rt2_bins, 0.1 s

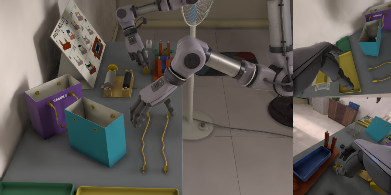R 293 -380 68, -29 1 -96, 5 100 0, 31, tips 15 24 124, 22 69 126, 5 70 125, -11 40 65, -27 38 59. L 400 321 287, 0 0 -100, -100 0 0, 96, tips 15 12 123, 26 -105 124, 5 -106 125, -16 -106 122, -40 -102 103. Base. Camera 591 1289 1041, -14 -81 -57, -98 20 -3

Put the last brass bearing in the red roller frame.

0 128 129 121 128 128 130 173 128 128 128 128 128 128 128 128 128 128 128 128 128 128 128 128 128 128 128 128 128 0 128 128 128 128 128 128 128 128 128 128 128 128 128 128 128 128 128 128
